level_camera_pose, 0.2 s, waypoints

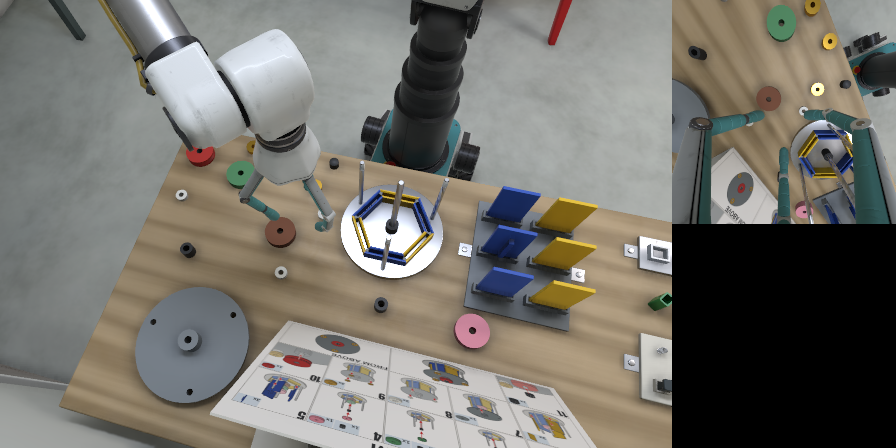R -75 637 315, 1 100 1, 96 -1 26, 69, tips 0 -41 199, 36 21 199, -36 20 199. Camera 738, -3 91 41, 100 3 0
R481659329501600501596499526069t500500500i500500500m500500500

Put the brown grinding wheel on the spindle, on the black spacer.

R471672329500600500596499526070m500499500
